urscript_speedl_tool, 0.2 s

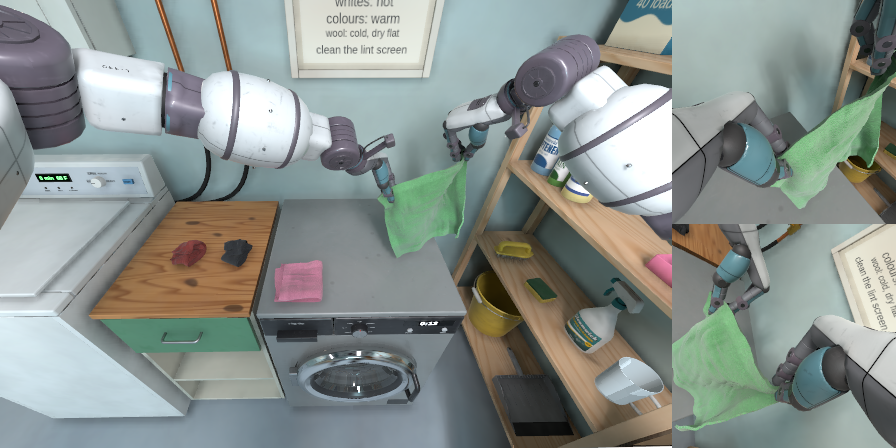R 317 287 616, 29 89 34, -71 -3 70, 0, tips 20 49 154, 31 66 156, 6 68 153. L 152 403 608, 48 87 -9, -19 1 -98, 0, tips 19 -49 154, 31 -64 155, 5 -63 154. Base. Head 0 40. Camera 1517, 0 64 76, 100 0 0

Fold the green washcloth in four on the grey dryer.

speedl(in_tool([-0.023, -0.014, 0.036, 0.12, 0.25, 0.29]), a=5) # right
rq_move(255) # right
set_thumb([0.000, 0.000, 0.000]) # right
set_index([0.000, 0.000, 0.000]) # right
set_middle([0.000, 0.000, 0.000]) # right
speedl(in_tool([0.012, -0.020, -0.031, 0.05, -0.31, -0.02]), a=5) # left
rq_move(255) # left
set_thumb([0.000, 0.000, 0.000]) # left
set_index([0.000, 0.000, 0.000]) # left
set_middle([0.000, 0.000, 0.000]) # left
set_base([0.000, 0.000, 0.00])
set_head([0.00, 0.00])
